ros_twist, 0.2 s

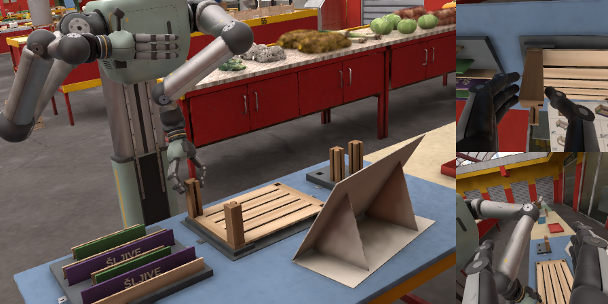R 408 -127 559, 4 100 -8, 100 -4 -8, 126, tips 0 -75 145, 23 74 147, 0 74 147, -23 74 147. L 380 -73 109, 47 -10 -88, 16 99 -3, 43, tips 0 31 145, 23 -29 147, 0 -30 147, -23 -29 147. Base. Camera 1643 -779 722, -78 53 -34, 59 80 -10

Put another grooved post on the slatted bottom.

right_twist: {linear: {x: 0.000, y: 0.000, z: 0.000}, angular: {x: 0.00, y: 0.00, z: 0.00}}
right_gripper: {position: 0.126}
right_thumb: {thumb_x: 0.000, thumb_y: 0.000, thumb_z: 0.000}
right_index: {index_x: 0.000, index_y: 0.000, index_z: 0.000}
right_middle: {middle_x: 0.000, middle_y: 0.000, middle_z: 0.000}
right_ring: {ring_x: 0.000, ring_y: 0.000, ring_z: 0.000}
left_twist: {linear: {x: -0.002, y: 0.007, z: 0.092}, angular: {x: 0.00, y: 0.00, z: 0.00}}
left_gripper: {position: 0.051}
left_thumb: {thumb_x: 0.000, thumb_y: 0.022, thumb_z: 0.000}
left_index: {index_x: 0.000, index_y: -0.021, index_z: -0.001}
left_middle: {middle_x: 0.000, middle_y: -0.018, middle_z: 0.000}
left_ring: {ring_x: 0.000, ring_y: -0.019, ring_z: 0.000}
cmd_vel: {linear: {x: 0.000, y: 0.000}, angular: {z: 0.00}}
